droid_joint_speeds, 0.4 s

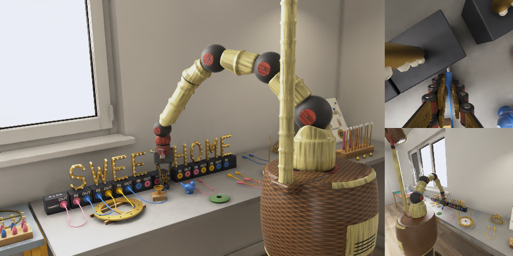R joints -24 45 26 73 -4 34 56, 653 270 20, 5 -2 -100, -47 -88 0, 11. Torso joints 244. Base. Camera -816 1037 671, 82 -52 -22, -54 -84 -3

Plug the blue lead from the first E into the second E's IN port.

[-0.02, -0.08, 0.00, 0.06, 0.01, 0.01, -0.07, 1.00, 0.000, 0.000, 0.000, 0.000]
